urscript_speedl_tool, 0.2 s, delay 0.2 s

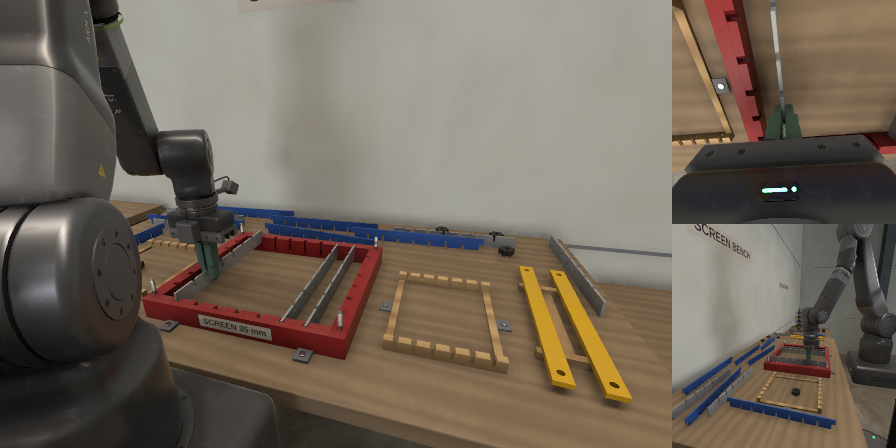R -248 300 541, 0 100 0, 95 0 -30, 4. Base. Camera 345, -1 36 93, 100 2 0

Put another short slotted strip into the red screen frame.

speedl(in_tool([0.000, 0.002, 0.022, 0.00, 0.00, 0.00]), a=5)
rq_move(255)
set_base([0.000, 0.000, 0.00])
